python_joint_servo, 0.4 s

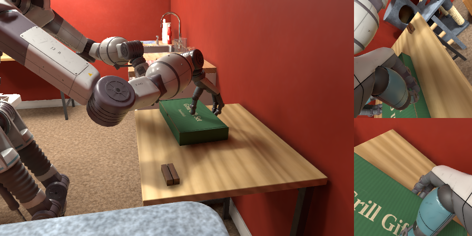R joints 63 17 -56 82 30 -79 42, 773 27 66, -17 -2 -98, 98 14 -17, 86, tips 21 6 154, 30 112 155, 6 112 154. L joints 46 50 -52 125 53 -57 -29, 546 90 111, 36 5 -93, -13 99 0, 0, tips 21 -50 152, 30 -65 155, 6 -63 154. Torso joints 536. Base. Camera 459 -1064 502, 16 91 -38, 98 -17 -1
right.servo_j([1.099, 0.293, -0.986, 1.428, 0.527, -1.379, 0.727])
right.gripper.move(0.086)
right.move_thumb(0.021, 0.006, 0.154)
right.move_index(0.030, 0.112, 0.155)
right.move_middle(0.006, 0.112, 0.154)
left.servo_j([0.803, 0.875, -0.914, 2.174, 0.924, -0.993, -0.512])
left.gripper.move(0.000)
left.move_thumb(0.021, -0.050, 0.152)
left.move_index(0.030, -0.065, 0.155)
left.move_middle(0.006, -0.063, 0.154)
torso.move(0.536)
base.move(0.000, 0.000, 0.000)

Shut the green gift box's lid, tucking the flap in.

right.servo_j([1.096, 0.297, -0.988, 1.438, 0.512, -1.371, 0.735])
right.gripper.move(0.093)
right.move_thumb(0.023, -0.002, 0.153)
right.move_index(0.029, 0.113, 0.155)
right.move_middle(0.006, 0.116, 0.154)
left.servo_j([0.815, 0.876, -0.909, 2.183, 0.932, -1.006, -0.506])
left.move_thumb(0.021, -0.047, 0.153)
left.move_index(0.030, -0.068, 0.155)
left.move_middle(0.006, -0.068, 0.155)
